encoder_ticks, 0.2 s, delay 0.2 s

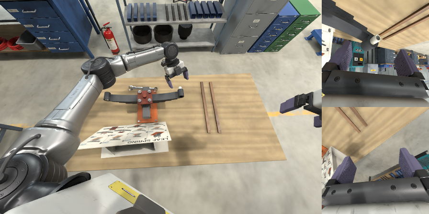R joints 116 54 -113 99 -76 86 -139, 530 -330 1237, 0 0 -100, 0 -100 0, 94. L joints 69 28 -75 69 104 -79 -91, 597 114 1044, -22 -51 -83, 83 -55 12, 92. Torso joints 472. Base. Camera 211 26 1596, 33 17 -93, 46 -89 0
3362,2664,765,3169,1186,3029,466,94,2832,2368,1190,2836,3235,1149,1018,92,472,0,0,2048

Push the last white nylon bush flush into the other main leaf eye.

3363,2664,765,3169,1186,3031,466,94,2870,2458,1137,3097,3080,1245,1614,92,471,0,0,2048
